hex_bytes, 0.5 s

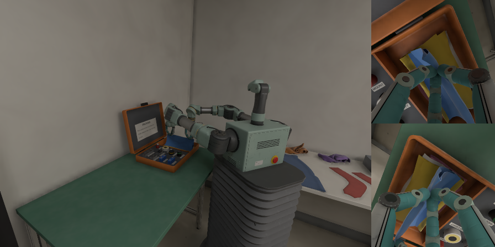R 53 503 1295, -3 99 10, -43 8 -90, 0, tips 0 -14 145, 6 1 147, -4 1 147. L -111 506 1371, -5 98 19, 42 -15 89, 2, tips 0 16 144, 4 1 147, -6 1 147. Base. Camera 622, 1 28 96, 100 -4 0

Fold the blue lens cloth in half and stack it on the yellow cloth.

81E7298A78588057D3EDD8008008008008008008008008007DF89A8B27A48277BDE64800800800800800800800800800800800800
